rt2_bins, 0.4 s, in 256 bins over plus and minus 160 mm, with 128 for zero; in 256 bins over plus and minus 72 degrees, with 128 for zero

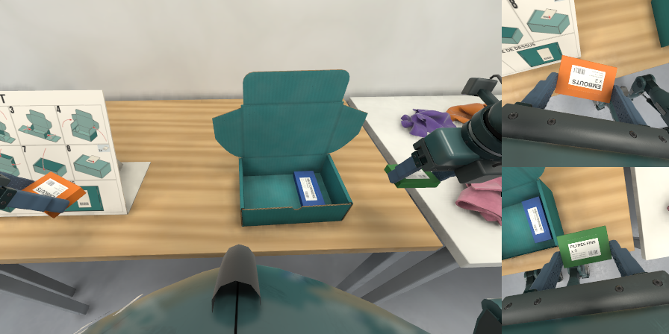R 345 -322 189, 32 -1 -95, -2 -100 0, 74. L 325 328 201, 37 -20 -91, -48 -88 0, 84. Base. Head -3 47. Camera 109 -4 476, 69 -3 -73, -5 -100 0

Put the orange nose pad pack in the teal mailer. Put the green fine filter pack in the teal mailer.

0 128 128 128 128 128 128 88 128 128 128 128 128 128 67 121 89 128 128 128
